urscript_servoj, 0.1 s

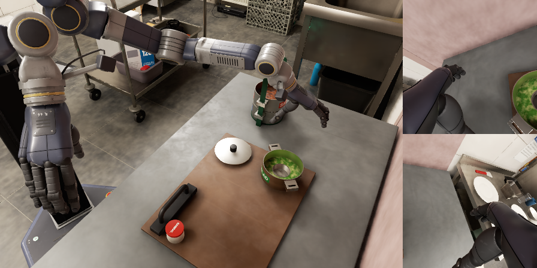R joints 0 110 -95 83 76 -100 109, 494 30 315, 0 0 -100, 87 -48 0, 96, tips 15 -12 123, 21 106 124, 4 106 125, -13 107 122, -28 104 102. L joints 66 63 -55 48 34 -59 21, 537 655 117, 0 1 -100, -70 -72 -1, 96, tips 15 29 114, 21 -122 114, 4 -123 115, -13 -122 112, -29 -119 90. Torso joints 599. Base. Camera 890 1 738, -56 44 -70, 62 78 -1
servoj([-0.0015, 1.9243, -1.6636, 1.4551, 1.3236, -1.7472, 1.8973]) # right
rq_move(0) # right
set_thumb([0.015, -0.012, 0.123]) # right
set_index([0.021, 0.106, 0.124]) # right
set_middle([0.004, 0.106, 0.125]) # right
set_ring([-0.013, 0.107, 0.122]) # right
set_little([-0.028, 0.104, 0.102]) # right
servoj([1.1449, 1.0918, -0.9631, 0.8399, 0.5953, -1.0214, 0.3671]) # left
rq_move(0) # left
set_thumb([0.015, 0.029, 0.114]) # left
set_index([0.021, -0.122, 0.114]) # left
set_middle([0.004, -0.123, 0.115]) # left
set_ring([-0.013, -0.122, 0.112]) # left
set_little([-0.029, -0.119, 0.090]) # left
set_torso([0.599])
set_base([0.000, 0.000, 0.0000])

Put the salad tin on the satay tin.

servoj([1.0797, 1.0505, -1.0284, 0.9272, 0.4591, -1.0912, 0.6516]) # left
rq_move(1) # left
set_thumb([0.014, 0.028, 0.114]) # left
set_index([0.021, -0.122, 0.113]) # left
set_ring([-0.013, -0.123, 0.112]) # left
set_base([0.000, 0.000, -0.0002])
